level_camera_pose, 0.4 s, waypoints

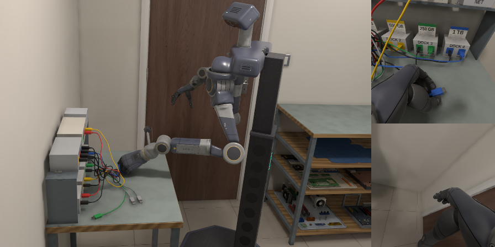R 34 700 2129, 0 100 0, -95 0 30, 96, tips 15 -12 123, 21 106 124, 4 106 125, -13 107 122, -28 104 102. L -217 820 1538, -34 77 55, 85 0 53, 8, tips 16 -31 124, 15 -64 125, 7 -44 74, -10 -40 66, -21 -39 59. Base. Camera 834, 3 36 93, 100 -8 0
R508675782500600500405500530096t500500500i500500500m500500500r500500500l500500500 L446705635466577555585500553008t500500500i500500500m500500500r500500500l500500500 B500500500

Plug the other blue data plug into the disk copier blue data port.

Lt499498500i500501500l499500500
